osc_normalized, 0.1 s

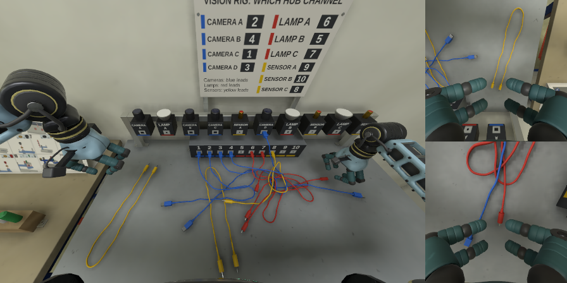R 427 -487 71, -1 1 -100, 97 24 -1, 25, tips 19 -20 109, 19 20 109, -19 21 109, -19 -20 109. L 346 286 237, -1 0 -100, 0 100 0, 25, tips 19 21 109, 19 -21 109, -19 -21 109, -19 21 109. Base. Head 0 47. Camera 133 -1 575, 68 0 -73, 0 -100 0

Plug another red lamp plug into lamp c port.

[-0.003, -0.006, -0.022, 0.000, -0.003, -0.005, 0.56, 0.000, 0.000, 0.000, 0.000, 0.000, 0.000, 0.000, 0.000, 0.000, 0.000, 0.000, 0.000, 0.000, 0.000, 0.000, 0.000, 0.000, 0.000, 0.54, 0.000, 0.000, 0.000, 0.000, 0.000, 0.000, 0.000, 0.000, 0.000, 0.000, 0.000, 0.000, 0.000, 0.000, 0.000, 0.000, 0.000]
